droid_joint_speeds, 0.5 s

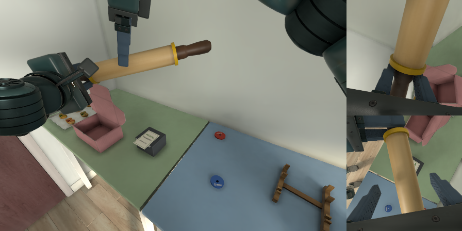R joints 125 2 -84 60 -70 93 -31, 492 69 523, 28 23 -93, 95 4 30, 88. L joints 133 53 -120 136 -156 70 24, 510 182 460, 99 -4 -11, -12 -23 -97, 32. Torso joints 498. Base. Head -6 34. Camera 118 -8 584, 82 -8 -57, -10 -100 0

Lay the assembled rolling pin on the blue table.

[-0.13, 0.10, -0.06, 0.19, -0.08, -0.13, 0.04, 0.20, 0.00, 0.00, 0.00, 0.00, 0.00, 0.00, 0.00, 1.00, 0.000, 0.000, 0.000, 0.000, 0.00, 0.00]
